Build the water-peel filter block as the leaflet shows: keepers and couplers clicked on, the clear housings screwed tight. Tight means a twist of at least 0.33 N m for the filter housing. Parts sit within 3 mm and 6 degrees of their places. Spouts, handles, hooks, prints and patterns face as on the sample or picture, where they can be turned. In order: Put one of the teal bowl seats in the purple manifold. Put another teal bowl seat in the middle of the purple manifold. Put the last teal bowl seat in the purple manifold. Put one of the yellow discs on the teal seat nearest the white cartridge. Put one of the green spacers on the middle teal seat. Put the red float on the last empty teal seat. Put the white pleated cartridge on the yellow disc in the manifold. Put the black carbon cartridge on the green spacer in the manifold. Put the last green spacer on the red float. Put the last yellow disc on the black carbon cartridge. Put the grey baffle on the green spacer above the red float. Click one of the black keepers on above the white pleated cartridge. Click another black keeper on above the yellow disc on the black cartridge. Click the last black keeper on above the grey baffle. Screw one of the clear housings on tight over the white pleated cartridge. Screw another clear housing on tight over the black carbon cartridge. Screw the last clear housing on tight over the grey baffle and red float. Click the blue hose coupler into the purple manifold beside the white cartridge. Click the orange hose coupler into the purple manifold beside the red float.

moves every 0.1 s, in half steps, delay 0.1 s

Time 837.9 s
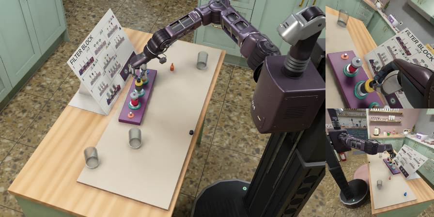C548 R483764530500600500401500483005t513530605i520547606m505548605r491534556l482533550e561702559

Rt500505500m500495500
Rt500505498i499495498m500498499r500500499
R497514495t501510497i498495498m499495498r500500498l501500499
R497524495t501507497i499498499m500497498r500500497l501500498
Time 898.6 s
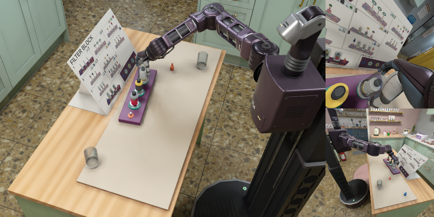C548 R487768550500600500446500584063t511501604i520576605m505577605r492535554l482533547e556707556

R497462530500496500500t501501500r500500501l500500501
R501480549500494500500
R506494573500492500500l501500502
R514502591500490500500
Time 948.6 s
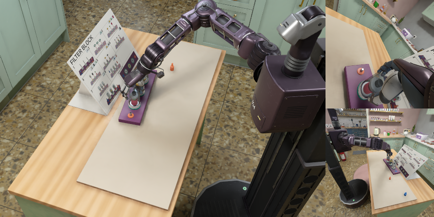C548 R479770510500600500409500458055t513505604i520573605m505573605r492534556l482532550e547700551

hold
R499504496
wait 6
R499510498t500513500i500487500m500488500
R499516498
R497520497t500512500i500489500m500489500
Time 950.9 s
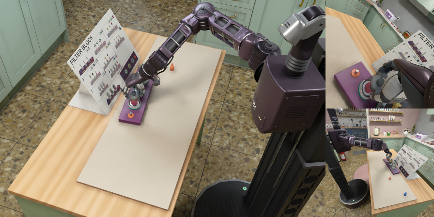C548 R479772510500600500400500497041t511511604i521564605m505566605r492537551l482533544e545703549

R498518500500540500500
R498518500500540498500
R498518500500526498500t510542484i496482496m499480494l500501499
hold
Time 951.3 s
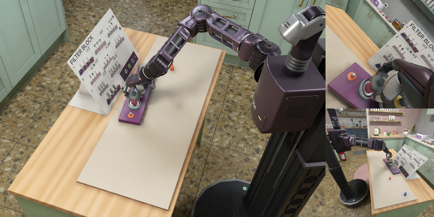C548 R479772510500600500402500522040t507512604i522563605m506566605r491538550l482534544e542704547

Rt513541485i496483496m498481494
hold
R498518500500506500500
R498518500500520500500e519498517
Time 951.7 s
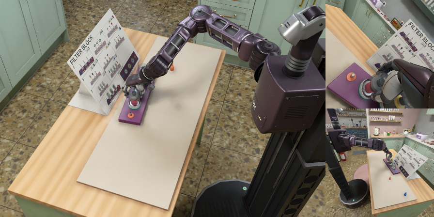C548 R479772510500600500403500523041t508511604i521563605m505566605r492538550l482535543e542704547

R498518500500530498500t513541485r500500499
R498518500500524498500
hold
Rt516541485
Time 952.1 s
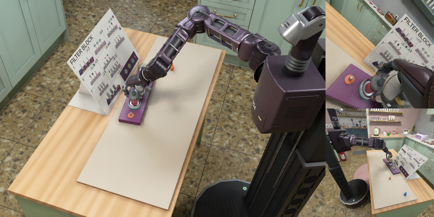C548 R479772510500600500407500536041t507511604i521563605m505566605r491539550l482535543e540704545

hold
Rt513532491i497487497m500486496
R500516502t505511499i499496499m500495499
R500514500t500499500i500501500m500501500r500500501
R500512500t500497500i500503500m499503500r500500501
R500510500t500496500i500505500m499505500
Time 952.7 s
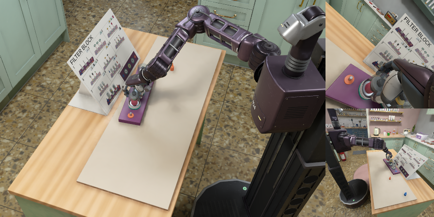C548 R479772510500600500407500536043t507510604i522564605m505567605r491539550l482535543e540704545

R500506500t504490500i499512500m500512500r500498502l500500502
R499502498t505493500i498511500m501508500r500496504l500499502
R499488498t504497500i498506500m501502500r500496505l500498505
R499470498t503502500i499500500r500498503l500499503
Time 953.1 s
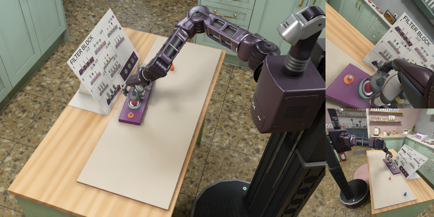C548 R479772510500600500407500538061t510502604i521575605m505577605r491537552l482534544e540704545

R498454501500502500500r500499502
R494450509l500500501
R492460525500506498500l500500501
R490476543500510498500
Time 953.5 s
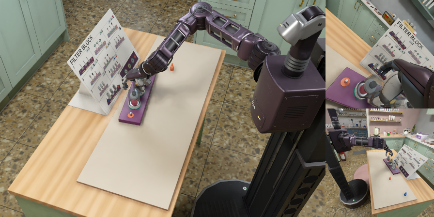C548 R479763511500600500408500538059t512503604i520575605m505574605r492534555l482533547e542700546

R491490566500514500500l500500501
R490498586500516500500l500500501
R494502597500518500500l500500501
R499504602500518500500l501500501
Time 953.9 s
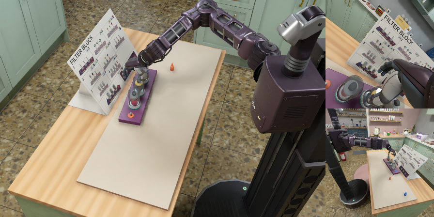C548 R478759525500600500412501547058t512504604i520575605m505574605r492534556l482533548e548700551

R504504606500520500500
R509504605502520500500
R515504606502520500500l500500501
R519504603500518500500
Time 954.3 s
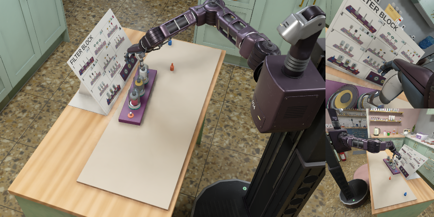C548 R479759548500600499419500559058t512504604i520575605m505574605r492534556l482533549e556702556

R524510602500518500500
R528516599502518499500
R533522598502518499500
R536526592500518500500
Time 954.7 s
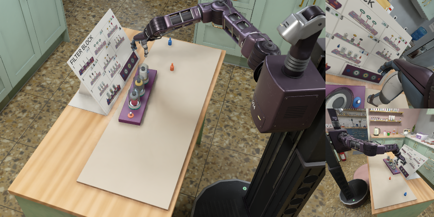C548 R484761571500600499428501570058t512504604i520575605m505574605r492534556l482533550e564703560

R542530592500518500500
R545528590502518500500
R549528589502516500500
R554528584500516500500
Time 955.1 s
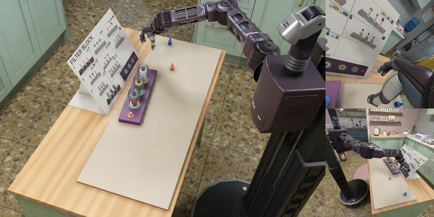C548 R493766591500600499438501578058t512504604i520575605m505574605r492534556l482533550e571705562

R558528579500516498500
R563528576500516498500
R564526570500516500500
R565524564500516500500
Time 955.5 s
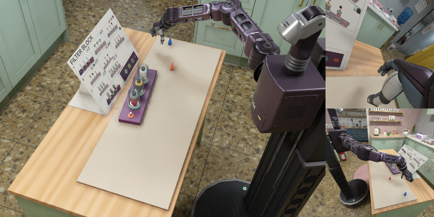C548 R506772610500600499448501585058t512504604i520575605m505574605r492534556l482533550e575706563

R554520549500512500500
R543516535499510498500
R531510517
R519506504500504500500
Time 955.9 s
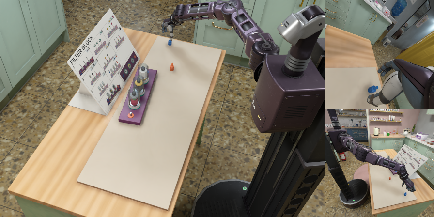C548 R517776624500600499456501590058t512504604i520575605m505574605r492534556l482533550e577707564

hold
R505502487
hold
hold
hold
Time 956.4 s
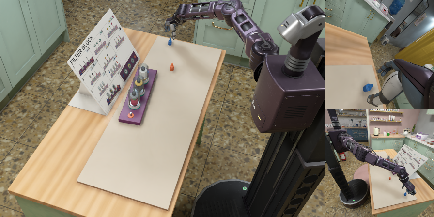C548 R520777627500600499458501591058t512504604i520575605m505574605r492534556l482533550e577707564

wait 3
R504498482
hold
R502500484
hold
hold
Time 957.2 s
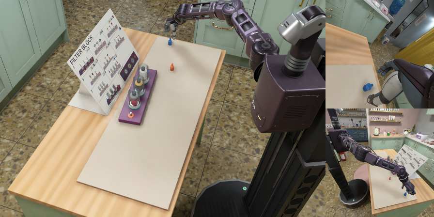C548 R520777626500600499458501591058t512504604i520575605m505574605r492534556l482533550e578707564

Rt500499501i499502501m500496499
Rt500494501i497507501m499482492
Rt500490500i494511499m499466474
Rt500488499i494511498m500468463
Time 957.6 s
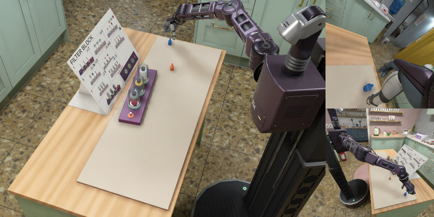C548 R520777626500600499458501591059t512500605i518580606m505563601r492534556l482533550e578707564

Rm501481467
Rt500495499
Rm501499493
hold
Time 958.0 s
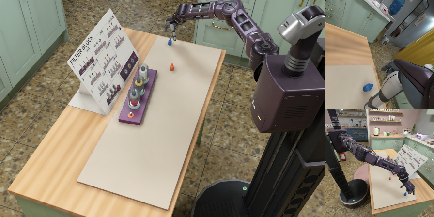C548 R520777626500600499458501591060t512490603i513589604m505536564r492534556l482533550e578707564

R504502484t500509501i499495501m500500499
R504512484t500511501i499489501
R504524484t500515501i500487501
R502532484500500498500t500512500i500487500
R502534484t500512500i500487500
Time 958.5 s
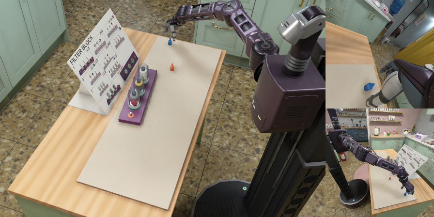C548 R520779627500600499458501591045t513500605i512579605m505536563r492534556l482533550e577707564

R504528482t500513500i500487500
R502518482t500512500i500488500
R502508482498500500500t500510500i500489500
Rt500508500i500495500
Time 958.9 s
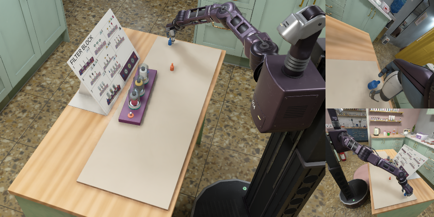C548 R520785627500600499458501591022t512515605i513563605m505536563r492534556l482533550e573709563

R504498481t500503500i500496500
Rt500500499
Rt501504499i501493499m500500499r500500499l500500499
R504498481t500504500i500495500m500501500l501500500
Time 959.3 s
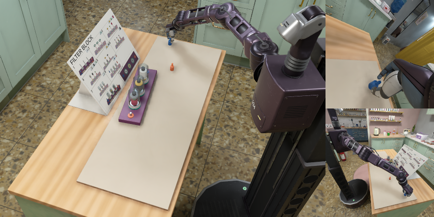C548 R520786627500600499458501591013t513521605i513557605m505536562r492534556l482533550e572710562

R505498479i500496500
Rt500503500i500497500m500500501
R504498481t500504500i501496500
Rt500504500i501496500
